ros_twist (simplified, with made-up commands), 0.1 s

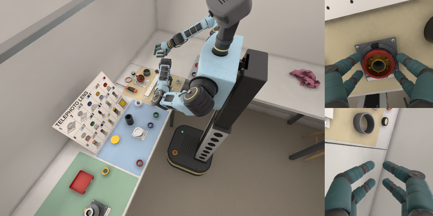R 500 -341 160, 74 8 -67, 63 24 73, 13, tips 19 -15 131, 19 14 131, -19 14 131, -19 -14 131. L 348 -141 37, 0 1 -100, -22 -98 -1, 59, tips 19 38 131, 19 -38 131, -19 -38 131, -19 37 131. Base. Camera 70 616 937, 21 -52 -83, -93 -37 0

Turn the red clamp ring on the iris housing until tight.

right_twist: {linear: {x: 0.000, y: 0.000, z: 0.000}, angular: {x: 0.00, y: 0.00, z: 0.00}}
right_gripper: {position: 0.013}
right_thumb: {thumb_x: 0.000, thumb_y: 0.000, thumb_z: 0.000}
right_index: {index_x: 0.000, index_y: 0.000, index_z: 0.000}
right_middle: {middle_x: 0.000, middle_y: 0.000, middle_z: 0.000}
right_ring: {ring_x: 0.000, ring_y: 0.000, ring_z: 0.000}
left_twist: {linear: {x: 0.006, y: -0.003, z: -0.005}, angular: {x: 0.01, y: 0.02, z: 0.03}}
left_gripper: {position: 0.059}
left_thumb: {thumb_x: 0.000, thumb_y: 0.000, thumb_z: 0.000}
left_index: {index_x: 0.000, index_y: 0.000, index_z: 0.000}
left_middle: {middle_x: 0.000, middle_y: 0.000, middle_z: 0.000}
left_ring: {ring_x: 0.000, ring_y: 0.000, ring_z: 0.000}
cmd_vel: {linear: {x: 0.000, y: 0.000}, angular: {z: 0.00}}
